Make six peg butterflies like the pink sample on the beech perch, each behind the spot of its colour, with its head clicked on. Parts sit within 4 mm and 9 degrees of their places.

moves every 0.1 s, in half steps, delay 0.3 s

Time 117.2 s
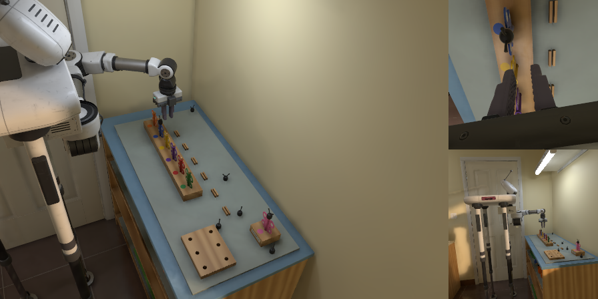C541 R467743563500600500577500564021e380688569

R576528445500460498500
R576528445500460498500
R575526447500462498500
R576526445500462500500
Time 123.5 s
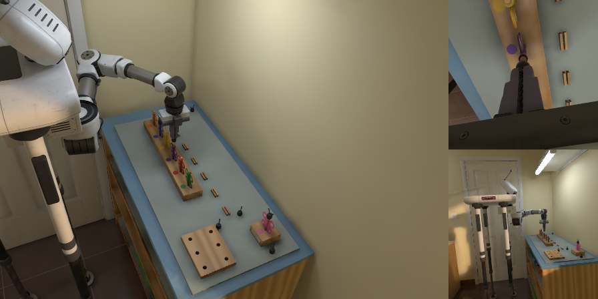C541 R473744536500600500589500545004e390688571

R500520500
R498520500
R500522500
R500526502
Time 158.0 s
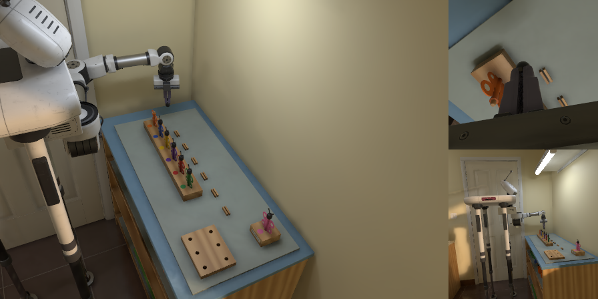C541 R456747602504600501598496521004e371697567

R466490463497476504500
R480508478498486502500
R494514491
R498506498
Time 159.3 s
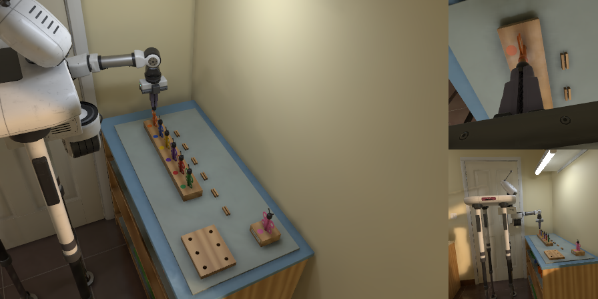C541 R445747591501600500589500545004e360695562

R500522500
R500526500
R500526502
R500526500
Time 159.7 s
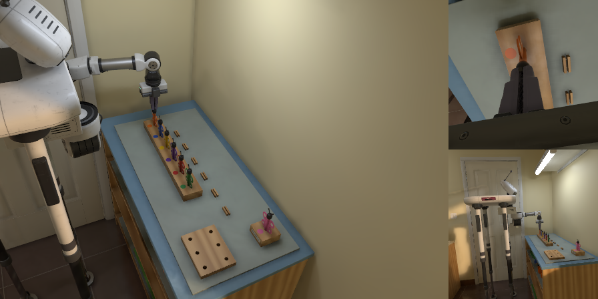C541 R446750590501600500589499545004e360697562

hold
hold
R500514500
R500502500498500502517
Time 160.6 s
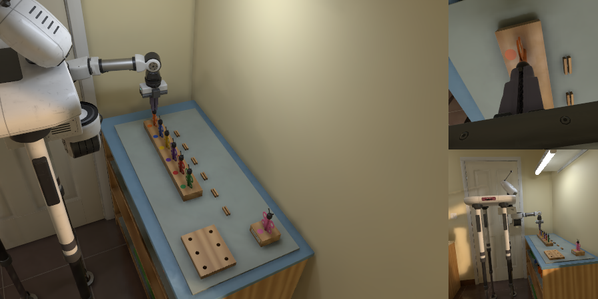C541 R445750591500600500589500545005e360697562

R500496500500500500520
R500482500
R500466498
R498446491
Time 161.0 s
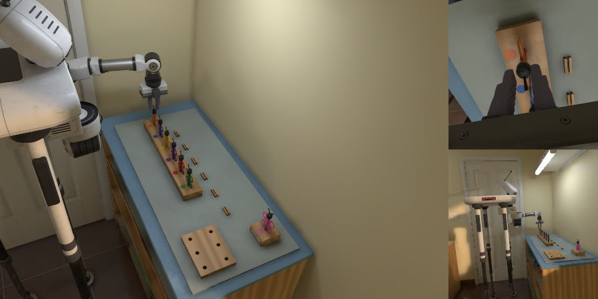C541 R445750591500600500589500545027e360697562

R492432478
R482424456
R474428434
R468436421
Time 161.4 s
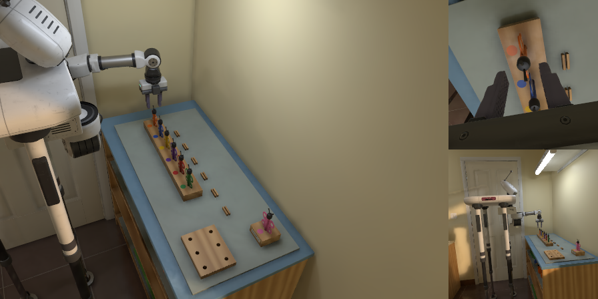C541 R445742590500600500589500545041e360692561

R467442416
R469452419
R473460428
R480466454
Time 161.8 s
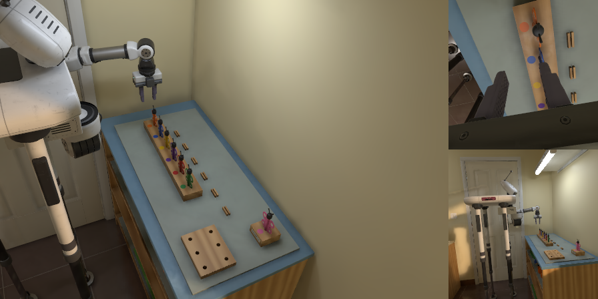C541 R440728576500600500589499545041e353685555

R490470478
R497482493
hold
hold
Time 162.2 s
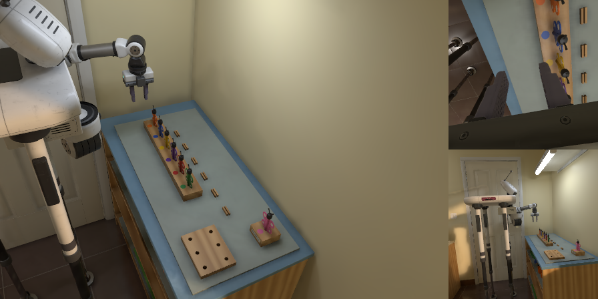C541 R435719564500600500589500545041e348681550

hold
hold
hold
hold
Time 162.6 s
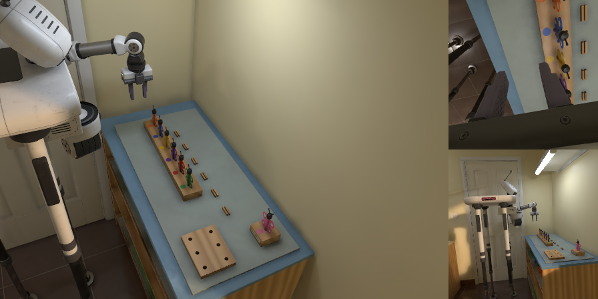C541 R435718563500600500589500545041e348681550

hold
hold
hold
hold
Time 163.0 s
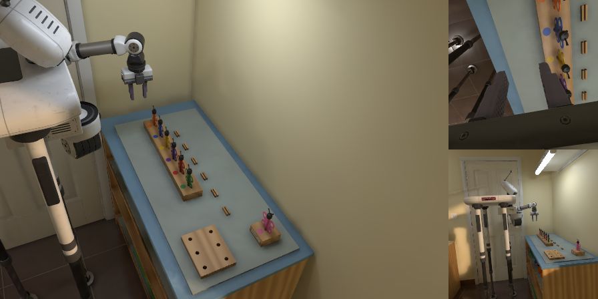C541 R435718563500600500589500545041e348681550

hold
hold
hold
hold
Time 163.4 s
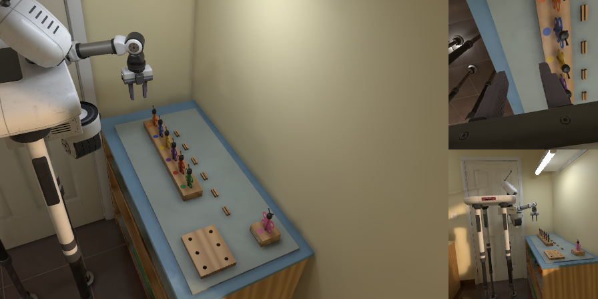C541 R435718563500600500589500545041e348681550

done
